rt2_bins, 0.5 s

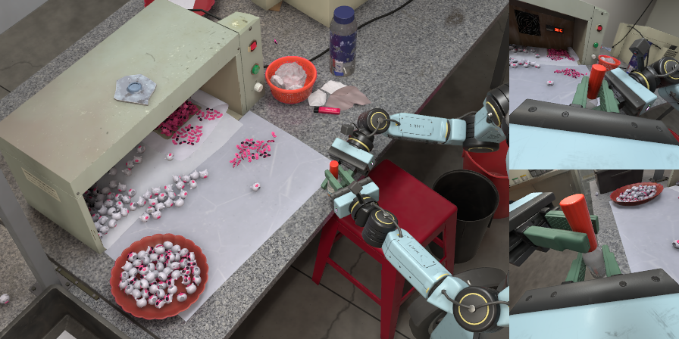R 402 -362 102, 77 54 -34, 57 -82 -1, 30. L 395 -366 156, 15 -98 -9, -99 -15 0, 21. Camera 852 703 1610, -15 -61 -78, -95 31 -7

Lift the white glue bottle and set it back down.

0 128 128 128 128 128 128 199 128 128 124 128 128 128 220
